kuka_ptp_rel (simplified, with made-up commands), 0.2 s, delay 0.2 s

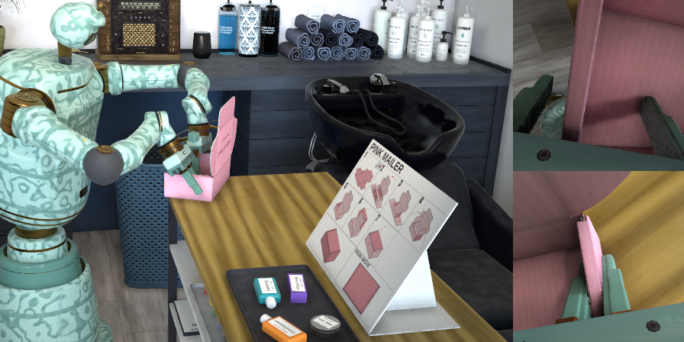R joints 89 33 -82 121 83 -116 123, 538 -104 33, 58 -2 -81, -2 -100 0, 9. L joints 106 32 -97 109 -122 89 48, 502 83 10, 12 -13 -98, -7 -99 12, 88. Torso joints 221. Base. Camera 996 -1985 741, -15 94 -32, 98 17 4

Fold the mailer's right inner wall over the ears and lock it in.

R: PTP_REL {A1 -0.28, A2 0.07, A3 -0.06, A4 0.15, A5 -0.69, A6 0.19, A7 0.07}
R: GRIP(8.3)
